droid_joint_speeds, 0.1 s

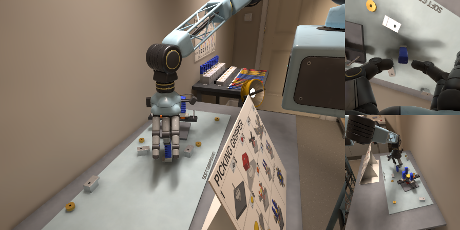R joints 61 85 61 129 -106 64 -46, 512 -46 108, 1 0 -100, -45 89 0, 40, tips 0 -32 158, 30 124 158, 0 30 160, -30 125 157. Torso joints 694. Camera 173 515 505, 44 -79 -43, -88 -47 -4

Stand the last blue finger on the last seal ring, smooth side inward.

[-0.02, 0.10, -0.12, -0.07, -0.14, -0.09, 0.05, 0.74, 0.000, 0.000, 0.000, 0.000, 0.000, 0.000, 0.000, 0.000, 0.000, 0.000, 0.000, 0.000, -0.001]
